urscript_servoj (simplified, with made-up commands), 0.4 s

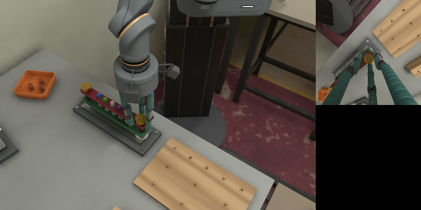R joints 14 22 36 123 -6 24 -5, 464 -226 109, 0 0 -100, 62 78 0, 40. Torso joints 841. Base. Camera 940 -192 737, -64 2 -77, 3 100 0
servoj([0.2503, 0.3917, 0.6328, 2.1433, -0.0985, 0.4253, -0.0863])
rq_move(176)
set_torso([0.841])
set_base([0.000, 0.000, 0.0000])

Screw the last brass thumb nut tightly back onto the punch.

servoj([0.3909, 0.1792, 0.6218, 2.1740, -0.1048, 0.4020, -0.9621])
set_base([0.000, 0.000, -0.0001])
